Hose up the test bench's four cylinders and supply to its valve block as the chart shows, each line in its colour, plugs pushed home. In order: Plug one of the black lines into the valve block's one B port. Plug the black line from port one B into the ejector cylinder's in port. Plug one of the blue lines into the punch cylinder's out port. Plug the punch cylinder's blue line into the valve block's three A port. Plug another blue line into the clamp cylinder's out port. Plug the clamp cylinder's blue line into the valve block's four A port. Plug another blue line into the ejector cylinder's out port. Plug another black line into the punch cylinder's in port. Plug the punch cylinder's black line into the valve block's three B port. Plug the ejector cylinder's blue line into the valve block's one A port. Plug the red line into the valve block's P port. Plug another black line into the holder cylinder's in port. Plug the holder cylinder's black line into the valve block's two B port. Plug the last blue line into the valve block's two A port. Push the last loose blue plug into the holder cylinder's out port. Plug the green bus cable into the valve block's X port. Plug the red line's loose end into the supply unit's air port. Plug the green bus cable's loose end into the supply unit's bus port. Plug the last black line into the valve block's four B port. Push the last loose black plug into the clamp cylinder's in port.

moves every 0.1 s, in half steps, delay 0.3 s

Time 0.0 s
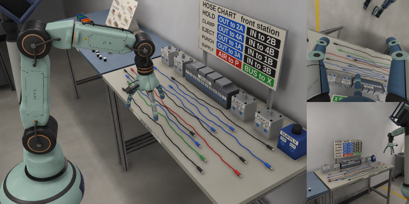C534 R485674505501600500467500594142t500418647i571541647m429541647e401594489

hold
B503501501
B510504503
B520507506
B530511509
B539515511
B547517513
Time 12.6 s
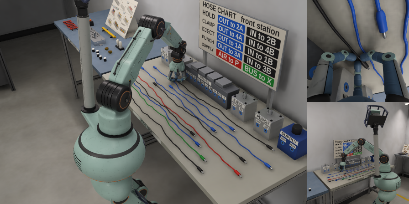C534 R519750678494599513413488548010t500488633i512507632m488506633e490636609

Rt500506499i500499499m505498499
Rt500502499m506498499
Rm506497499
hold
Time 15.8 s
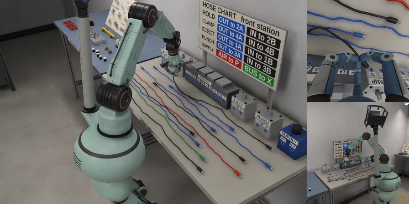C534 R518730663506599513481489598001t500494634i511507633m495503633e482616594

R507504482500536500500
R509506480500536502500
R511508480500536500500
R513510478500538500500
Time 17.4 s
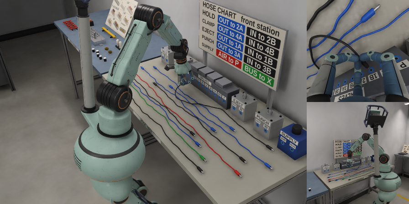C534 R531739650513599505562488578001t500494634i511507633m495503633e488619593

hold
hold
R502500500500498500500
R508498502500494498500
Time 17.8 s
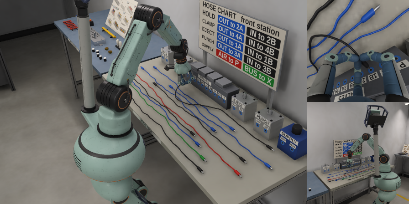C534 R531739650513599505561488578001t500494634i511507633m495503633e488619593

R510498504500492498500
R510500504500494500500
R510504502500496500500
R510506502
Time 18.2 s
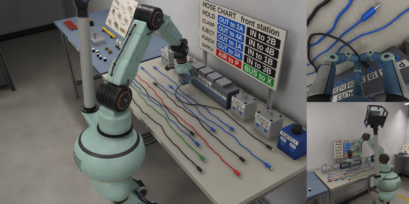C534 R532739650514599505559488580001t500494634i511507633m495503633e488619593

R510506500
R510504502
R508500504
R508496506
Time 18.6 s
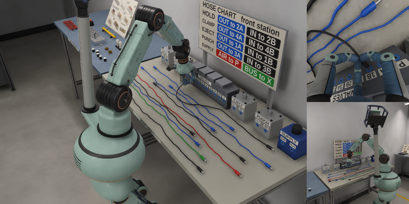C534 R534740651513599506557488581001t500494634i511507633m495503633e489620594

R510496506
R510500504t500509494i490494493m510495492
R510500504t500510492i488494491m512494490
R500500500t500512491i486493489m514493488
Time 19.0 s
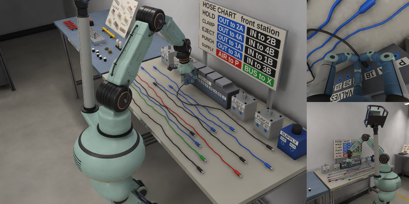C534 R536740652513599506557488581001t500493634i511506633m495502633e490621594

hold
hold
Rt500511492
hold
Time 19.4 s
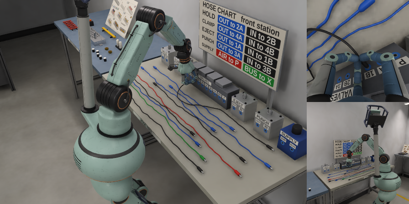C534 R536740652514599506557487581000t500494633i510506633m495503633e490621594

hold
R504502500506500488500
R508504500513500476500t500512491i485491488m516492487
R508502502513498472500m516492486
R508500506513498476500t500515488i482490484m519490483
R510500510510498486500t500517486i480488481m521489479
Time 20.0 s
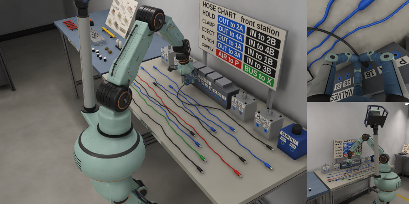C534 R537740652517598508556484581000t500494633i510506633m495502633e489620594

R514500510504500494500t500519484i477487478m523488476
R518500511t500521481i475486474m525487472
R522500513t500523479i474486471m527486468
R526500513t500524478i473486469m528486466
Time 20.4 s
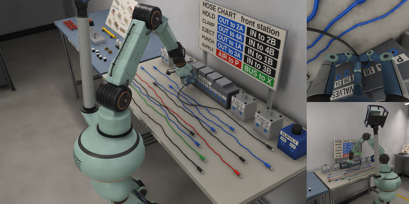C534 R538740653532593517551468580000t500494633i510505633m495502633e487618593

R522502511t500523478
Rm527486467
hold
R508502506i472487470
